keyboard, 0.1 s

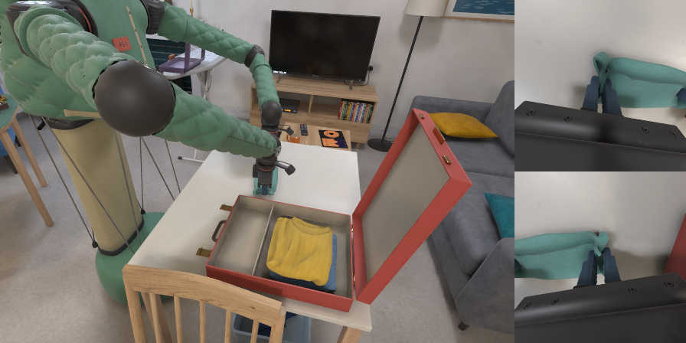R 50 650 827, 1 98 19, -8 19 -98, 12. L 67 649 1019, -1 98 -20, -8 -20 -98, 8. Base. Camera 668, 2 57 82, 100 -3 0

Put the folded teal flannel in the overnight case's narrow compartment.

R> x3 L> x2
